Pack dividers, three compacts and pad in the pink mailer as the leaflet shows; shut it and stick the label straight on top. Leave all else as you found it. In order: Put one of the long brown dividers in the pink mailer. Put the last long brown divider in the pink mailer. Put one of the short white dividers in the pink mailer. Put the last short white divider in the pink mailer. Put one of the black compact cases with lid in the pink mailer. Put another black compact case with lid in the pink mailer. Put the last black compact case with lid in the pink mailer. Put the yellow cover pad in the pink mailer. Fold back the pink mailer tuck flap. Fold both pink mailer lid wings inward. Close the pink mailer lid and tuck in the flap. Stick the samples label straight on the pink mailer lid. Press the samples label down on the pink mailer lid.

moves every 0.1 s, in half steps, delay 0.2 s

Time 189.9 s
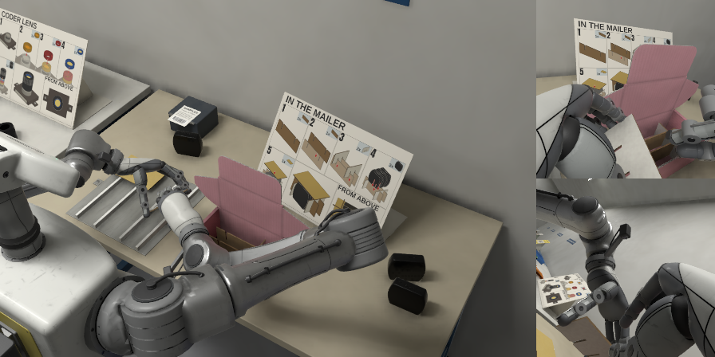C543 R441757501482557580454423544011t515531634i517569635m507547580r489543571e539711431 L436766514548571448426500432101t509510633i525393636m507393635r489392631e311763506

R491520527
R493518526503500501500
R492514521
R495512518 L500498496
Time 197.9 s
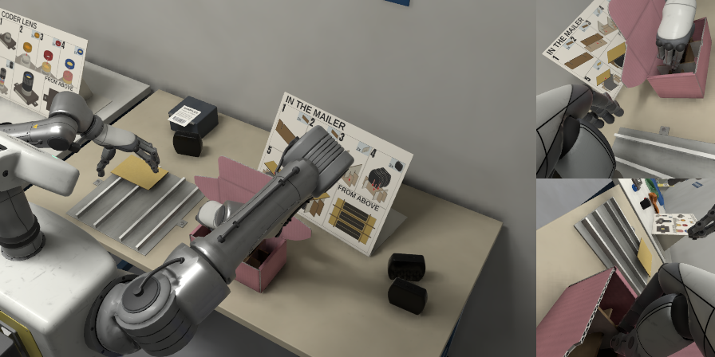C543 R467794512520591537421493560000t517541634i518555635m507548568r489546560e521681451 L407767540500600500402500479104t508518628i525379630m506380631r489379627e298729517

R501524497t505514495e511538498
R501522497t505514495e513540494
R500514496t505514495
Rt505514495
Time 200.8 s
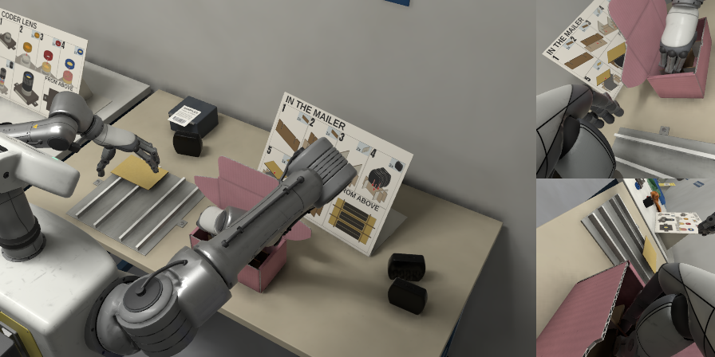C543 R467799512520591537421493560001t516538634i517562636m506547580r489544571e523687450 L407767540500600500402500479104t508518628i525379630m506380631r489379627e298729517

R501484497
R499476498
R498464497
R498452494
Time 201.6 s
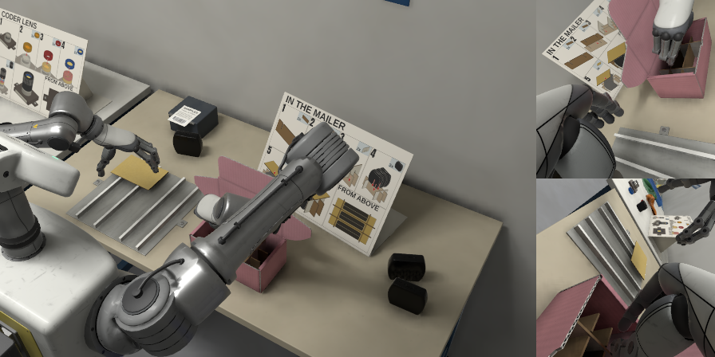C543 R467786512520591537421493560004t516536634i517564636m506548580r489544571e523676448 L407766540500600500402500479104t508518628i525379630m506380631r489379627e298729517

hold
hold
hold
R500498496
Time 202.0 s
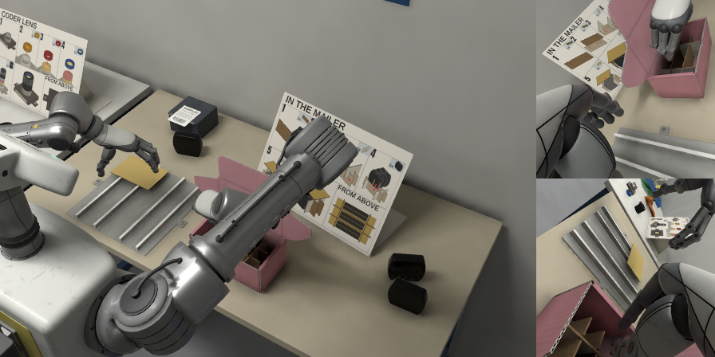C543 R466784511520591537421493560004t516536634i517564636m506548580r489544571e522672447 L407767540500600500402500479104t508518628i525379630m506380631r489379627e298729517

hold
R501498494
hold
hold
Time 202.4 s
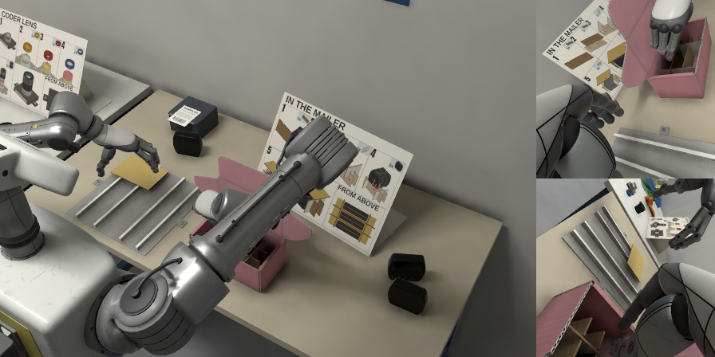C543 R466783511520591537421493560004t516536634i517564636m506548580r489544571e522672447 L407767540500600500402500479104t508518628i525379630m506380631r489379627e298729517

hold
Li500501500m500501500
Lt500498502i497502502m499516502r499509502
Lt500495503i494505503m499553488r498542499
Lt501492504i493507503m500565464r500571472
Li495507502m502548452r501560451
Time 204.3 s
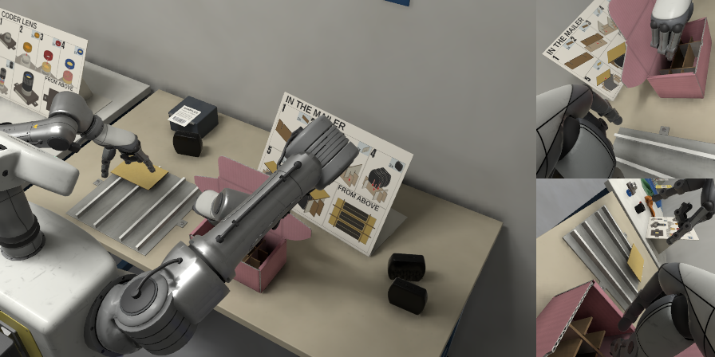C543 R466783511520591537421493560004t516536634i517564636m506548580r489544571e522672447 L407767540500600500402500479073t509510633i517388634m507453581r489457572e298729517

R573480446491520508500e550484430 L535520573523514499500
R589478436488524510500e555482412 L541526590529518501500
R597476429488526510500e557480397 L545528600533518500500
R597476426486526511500e555482389 L543528601535518499500
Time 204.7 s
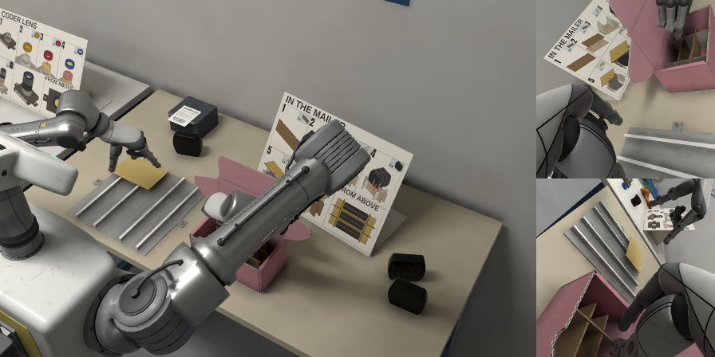C543 R475781505520593532426493567004t516536634i517564636m506548580r489544571e528669438 L411769550500600509401502485072t509509633i517389635m507453581r489457571e302732519

R597474426486526511500 L541530602535520499500
R597474426486526511500 L540530603534520497500
R597476426489528512500 L541530605535518495500
R600476426489528512500 L541530605536518493500
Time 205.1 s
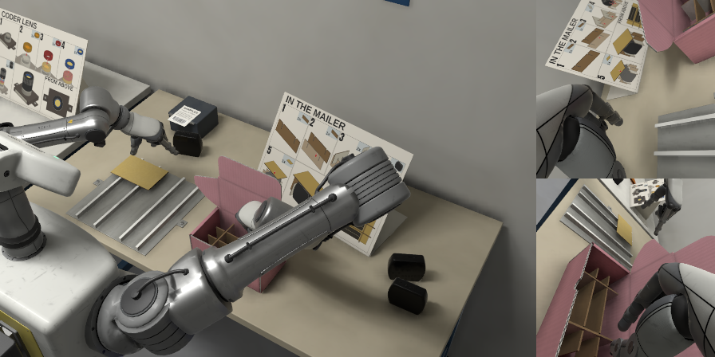C543 R495777490517596520440494580004t516536634i517564636m506548580r489544571e540665415 L420776572503595530400503499071t509509633i517390635m507453581r489457571e314737524

R600476426489526512500 L540532603535518495500
R598474428488526515500 L539530601533518493500
R597474429490526514500e500512388 L532524587529516493500
R595476430490526514500e497520395 L522518564523512495500
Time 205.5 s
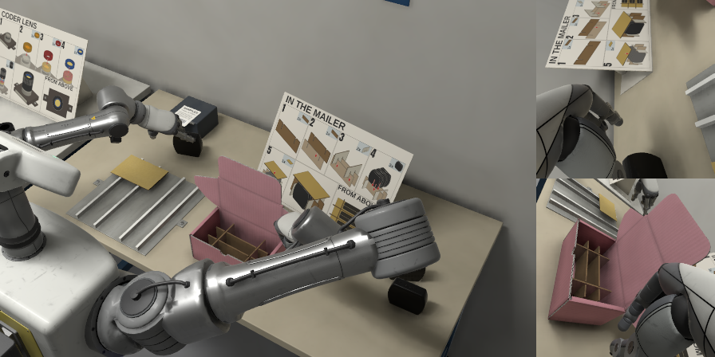C543 R515772474511599510457496590004t516536634i517564636m506548580r489544571e545665388 L429782595511586550401505514071t509509633i517390635m507453581r489457571e326741528

R582480438490522511500e496524415 L510508534
R562484453494518509500e496522441 L502500511506502498500
R533490474495510503500e498514475
R511496491e501506497
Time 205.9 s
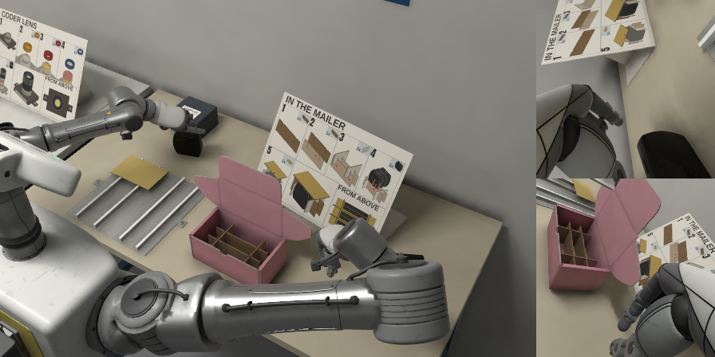C543 R534767460502600502474498596004t516536634i517564636m506548580r489544571e545669364 L435786609519577561403505524071t509509633i517390635m507453581r489457571e335741530

Re503502508
R497498502500500500500
hold
hold
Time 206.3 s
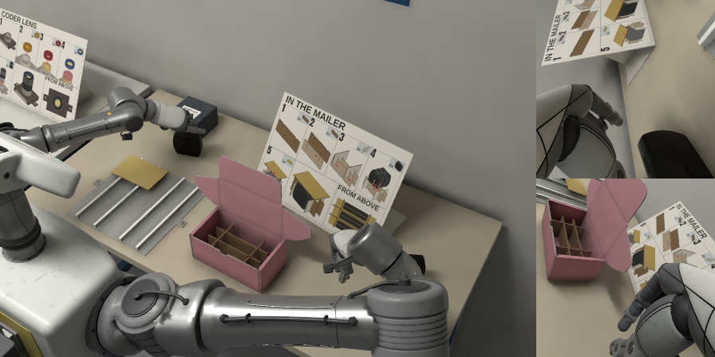C543 R539767456501600500478500598004t516536634i517564636m506548580r489544571e544671360 L435786609519577561403505524071t509509633i517390635m507453581r489457571e335742530

hold
hold
R498498501
R497498502 L497500499
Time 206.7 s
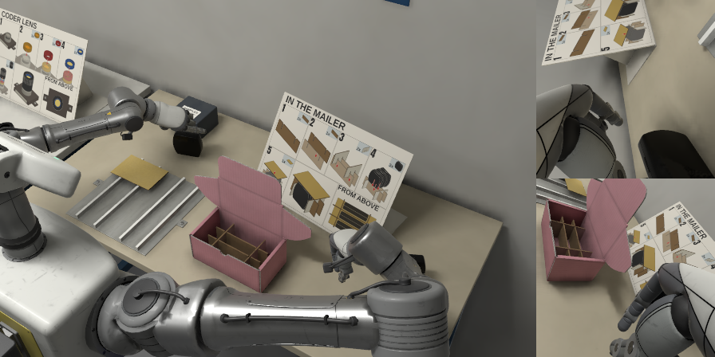C543 R538766457500600500478500598004t516536634i517564636m506548580r489544571e544671359 L435786609519576561403505524071t509509633i517390635m507453581r489457571e335742530

hold
L497498499
hold
hold
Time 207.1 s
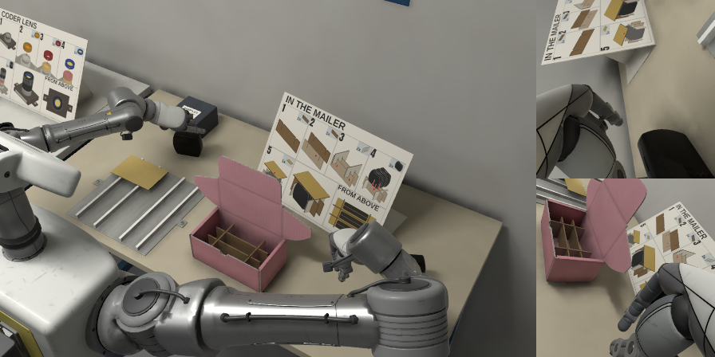C543 R538766457500600500478500598004t516536634i517564636m506548580r489544571e544671360 L435786610519577561403505524071t509509633i517390635m507453581r489457571e335742530

L497514499
L497528502
L498536504
L500532507
L502530506
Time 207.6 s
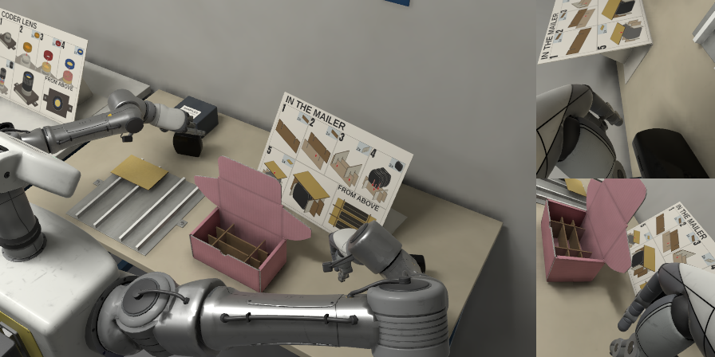C543 R538766457500600500478500598004t516536634i517564636m506548580r489544571e544671360 L435789610519577561403505524071t509509633i517390635m507453581r489457571e335743530

L502526506
L500516504
hold
hold
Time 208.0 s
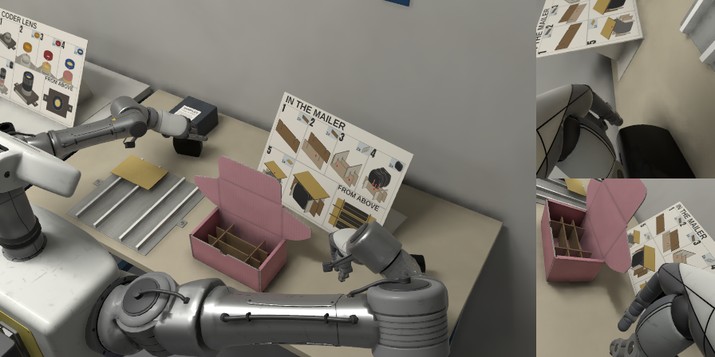C543 R538766457500600500478500598004t516536634i517564636m506548580r489544571e544671360 L435796612519577561403505524071t509509633i517390635m507453581r489457571e338745529

hold
Lt500498500i499503500
Lt501497500i500504500
Li500503500
hold
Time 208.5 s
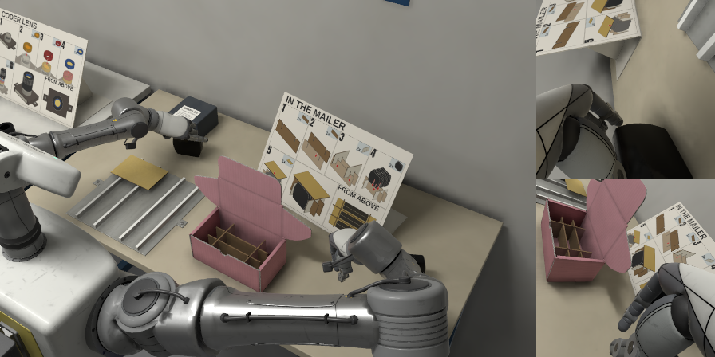C543 R538766457500600500478500598004t516536634i517564636m506548580r489544571e544671360 L435797612519576561403505524070t509509633i516392635m507453581r489457571e339745529

hold
Li500491498
Lt499499501i500498500m500500499
Lt500488502i500509501m500500497r500500497
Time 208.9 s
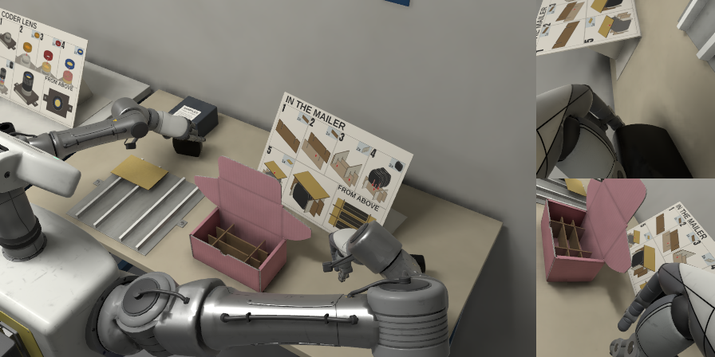C543 R538766457500600500478500598004t516536634i517564636m506548580r489544571e544671360 L435797612519576561403505524062t510504634i516399637m507453580r489457571e339745529

Lt500479503i501520502m500500496
Lt500503499i500490497m500500501r500500501
Lt500494501i500493499m500500501r500500501
Lt500485501i500503500m500500498r500499498
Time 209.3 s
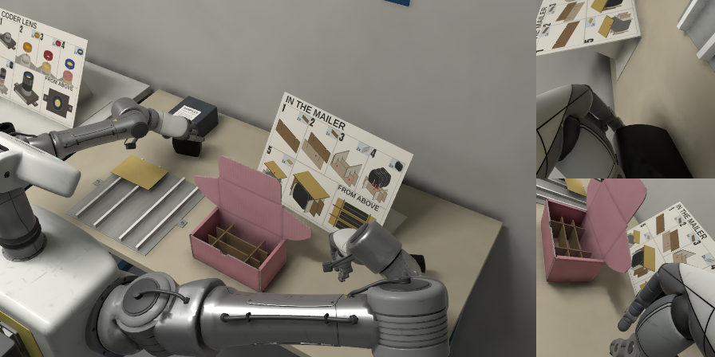C543 R538766457500600500478500598004t516536634i517564636m506548580r489544571e544671360 L435797612519576561403505524057t510502635i517404638m507453578r489457569e339745529

Lt500479501i500516502r500500497
Lt499483501m500500497r500500497
Lt499483500i500518502m500500497r500500497
Lt500483500i501517501m500500497r500500497
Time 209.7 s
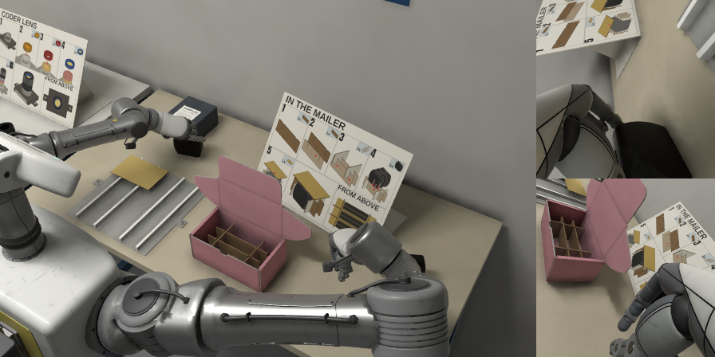C543 R538766457500600500478500598004t516536634i517564636m506548580r489544571e544671360 L435797612519576561403505524055t511497635i517399637m507453576r489456568e339745529

Lt500481500i501515501m500500497r500499497
Lt500481500m500500497r500499497
Lt500481500i501516501m500500497r500499497
L498486497t499482500m500500497r500499497
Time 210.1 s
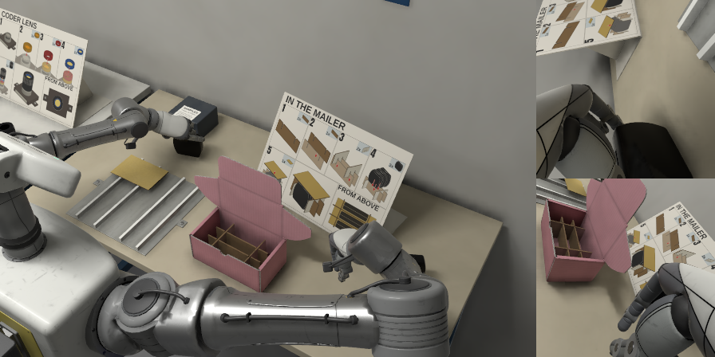C543 R538766457500600500478500598004t516536634i517564636m506548580r489544571e544671360 L435797612519576561403505524054t511497635i517401638m507453573r489456564e339745529

L498464497t499482500m500499498r500499498
L495444482500502500500t499482500i500517501m500499498r500499499
L492440450t499482500m500499499
L486448419500504500500t499482500
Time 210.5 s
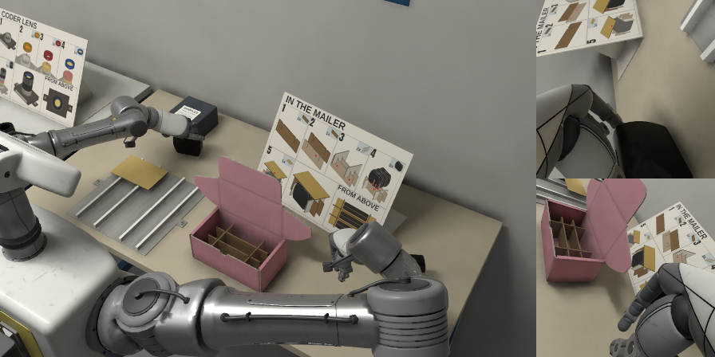C543 R538767457500600500478500598004t516536634i517564636m506548580r489544571e544671360 L435794612519577561403505524054t511497635i517400637m507453569r489454561e338744530

L484462396499506498500t499482500
L483472385499508498500t499482500
L484476382500508500500t499482500
L486476381500508500500t499482500
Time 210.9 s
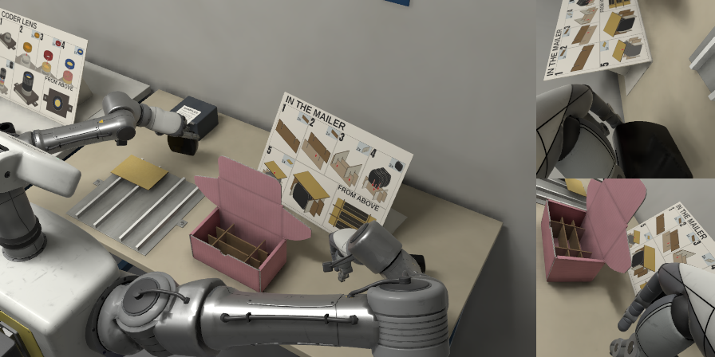C543 R538766457500600500478500598004t516536634i517564636m506548580r489544571e544671360 L433784598521576561404505526054t511497635i517400637m507452568r489454560e326743527

L483474380500506500500t499482500e455518467
L483474380499506498500t499482500e460520467
L483474380499508498500t499482500
L483476380498508501500t499482500
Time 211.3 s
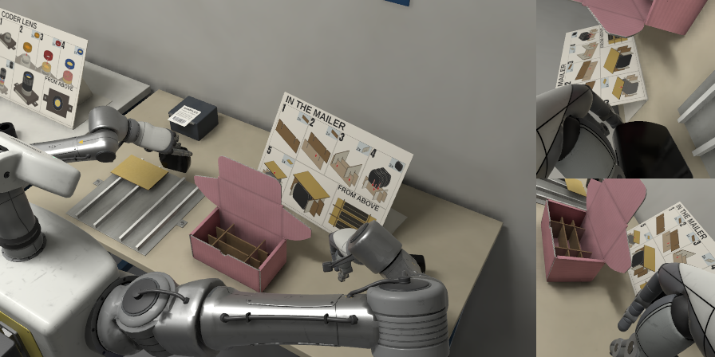C543 R538766457500600500478500598004t516536634i517564636m506548580r489544571e545671360 L430779573524576560405505531054t511497635i517400637m507452568r489454560e314746520

L483476380498506501500t499482500
L485470395498506501500t499482500
L488460422500508500500t499482500
L506456458500510500500t499482500
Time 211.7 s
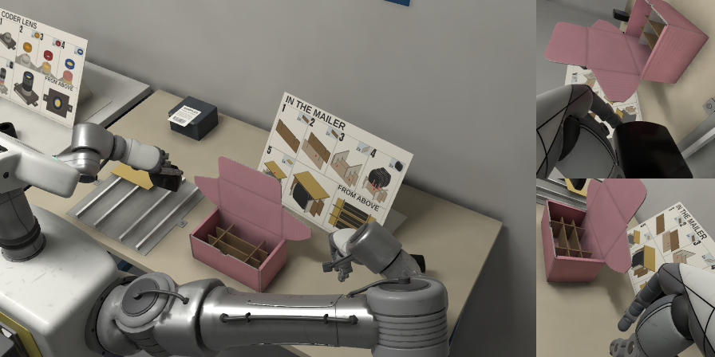C543 R538766457500600500478500598004t516536634i517564636m506548580r489544571e544671360 L427774548526576559407505535054t511497635i517400637m507452568r489454560e306749513

L536460489497508499500t499482500
L567474490497508499500t499482500
L589494465498508501500t499482500
L597506440500508500500t499482500
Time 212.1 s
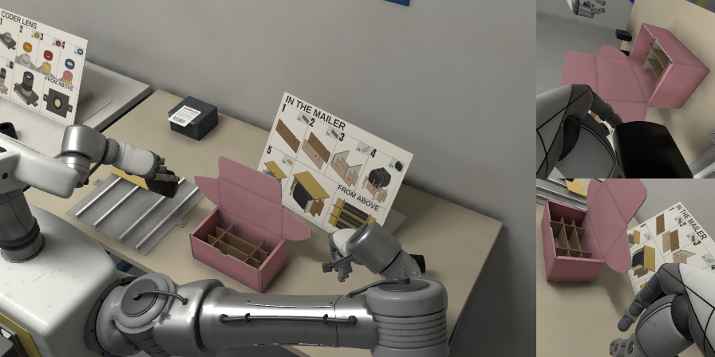C543 R538766457500600500478500598004t516536634i517564636m506548580r489544571e545671360 L429765538530576558409505540054t511497635i517400637m507452568r489454560e307747516

L598510430502506499500t499482500e619564507
L597510429502506499500t499482500e620558499
L598510430500506500500t499482500e621546496
L597512433500508500500t499482500e616536492
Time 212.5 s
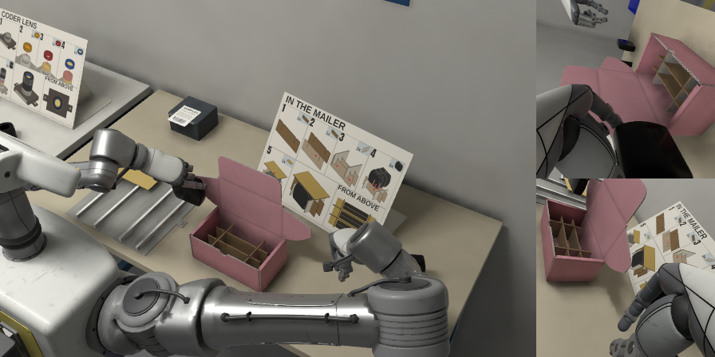C543 R538767457500600500478500598004t516536634i517564636m506548580r489544571e545671360 L449766529532577556411505545054t511497635i517400637m507452568r489454560e329756521

L596512434499508498500t499482500
L585510441499506498500t499482500
L568508450499504498500t499482500
L543504468502504499500t499482500
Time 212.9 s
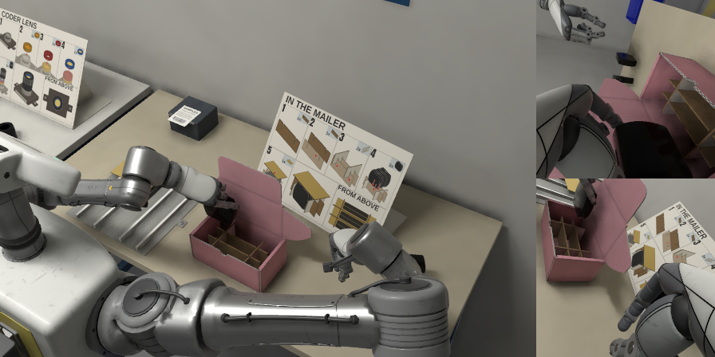C543 R538767457500600500478500598004t516536634i517564636m506548580r489544571e544671360 L470769515535577554413505549054t511497635i517400637m507452568r489454560e354764519

L516500485t499482500
Lt499482500
Lt499482500
L496498500499500498500t499482500
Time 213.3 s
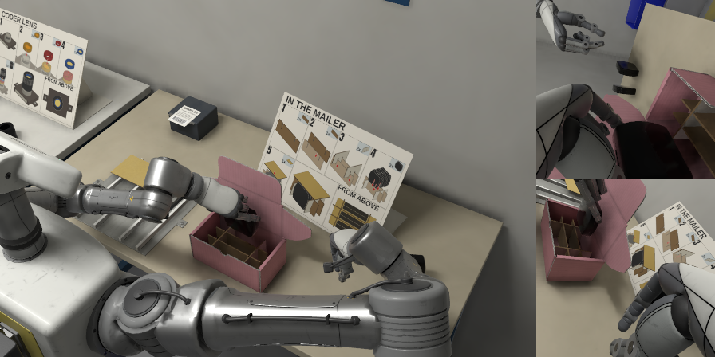C543 R539767457500600500478500598004t516536634i517564636m506548580r489544571e544670360 L481770507536576554414504551054t511497635i517400637m507452568r489454560e366766517

L500500507t499482500
L508506521499498503500t499482500
L509520525t499482500
L505540516t499482500
